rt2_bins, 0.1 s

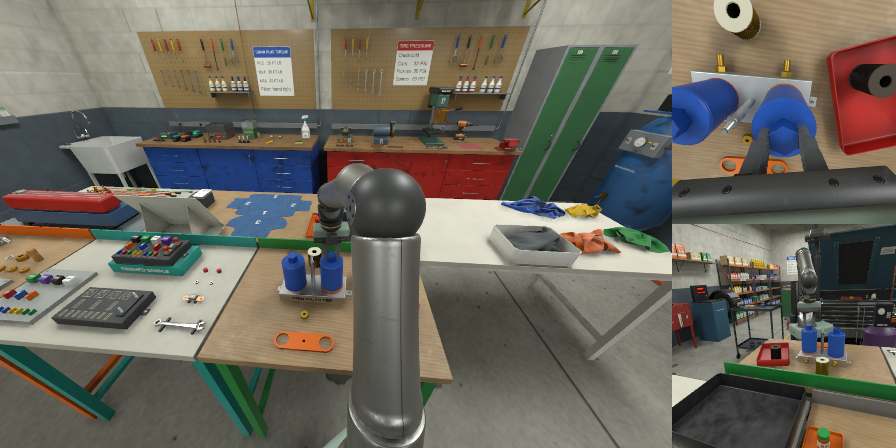R 503 -202 188, 0 0 -100, -47 -88 0, 31. Base. Camera 7 101 694, 70 -46 -55, -54 -84 0

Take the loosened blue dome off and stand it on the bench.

0 128 128 130 128 128 128 254 128 128 128
